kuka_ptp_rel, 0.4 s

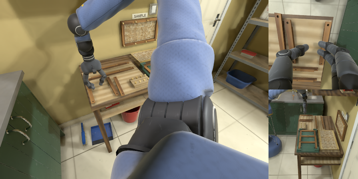R joints -26 127 12 123 -58 17 87, 581 -502 90, -1 -1 -100, 61 80 -2, 28, tips 0 -26 176, 15 25 177, -15 25 178. Torso joints 560. Base. Head -63 42. Camera 92 -82 582, 34 -66 -67, -89 -45 0

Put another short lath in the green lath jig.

PTP_REL {A1 -7.79, A2 2.65, A3 5.41, A4 -1.02, A5 2.54, A6 -1.81, A7 4.10}
GRIP(28.1)
